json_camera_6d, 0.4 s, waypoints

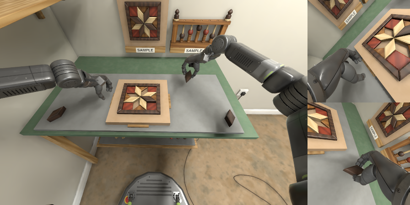R 200 -163 662, 1 61 79, -72 -55 44, 31, tips 15 23 124, 23 69 125, 6 69 125, -10 41 58, -21 40 53. L -241 -46 587, 1 62 78, -22 76 -61, 42, tips 15 -18 125, 24 -75 126, 6 -76 126, -10 -40 66, -21 -40 58. Base. Head 1 47. Camera 517, 0 -62 -78
{"right": {"position": [0.200, -0.163, 0.662], "rotation": [-0.698, 0.573, -0.430, -0.716, -0.546, 0.435], "gripper": 0.031, "thumb": [0.015, 0.023, 0.124], "index": [0.023, 0.069, 0.125], "middle": [0.006, 0.069, 0.125], "ring": [-0.010, 0.041, 0.058], "little": [-0.021, 0.040, 0.053]}, "left": {"position": [-0.241, -0.046, 0.587], "rotation": [0.975, 0.168, -0.146, -0.223, 0.764, -0.606], "gripper": 0.042, "thumb": [0.015, -0.018, 0.125], "index": [0.024, -0.075, 0.126], "middle": [0.006, -0.076, 0.126], "ring": [-0.010, -0.040, 0.066], "little": [-0.021, -0.040, 0.058]}, "base": [0.000, 0.000, 0.000], "head": [0.013, 0.824]}

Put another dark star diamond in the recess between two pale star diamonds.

{"right": {"position": [0.073, -0.130, 0.636], "rotation": [-0.706, 0.580, -0.405, -0.708, -0.563, 0.428], "gripper": 0.016, "thumb": [0.016, 0.031, 0.123], "index": [0.023, 0.065, 0.125], "middle": [0.006, 0.065, 0.124], "ring": [-0.010, 0.042, 0.057], "little": [-0.021, 0.041, 0.051]}, "left": {"position": [-0.363, -0.012, 0.562], "rotation": [0.971, -0.190, 0.145, 0.239, 0.757, -0.608], "gripper": 0.042, "thumb": [0.015, -0.018, 0.125], "index": [0.024, -0.075, 0.126], "middle": [0.006, -0.076, 0.126], "ring": [-0.010, -0.040, 0.066], "little": [-0.021, -0.039, 0.059]}, "base": [0.000, 0.000, 0.000], "head": [0.013, 0.823]}
